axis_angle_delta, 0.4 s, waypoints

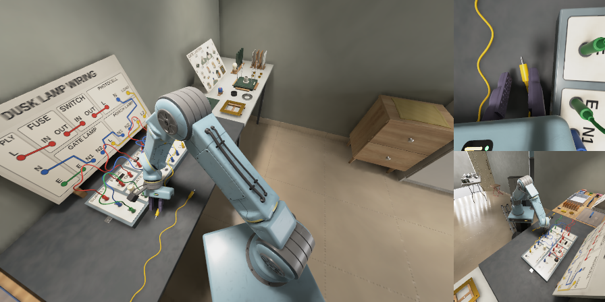R 328 386 42, -57 25 -78, 40 92 0, 27. Base. Camera 14 164 677, 63 -17 -76, -26 -97 0

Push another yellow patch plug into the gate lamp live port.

position: 0.0 -0.2 -2.6; rotation: -0.02 0.04 1.00 2.0
base: 0.0 0.0 0.0
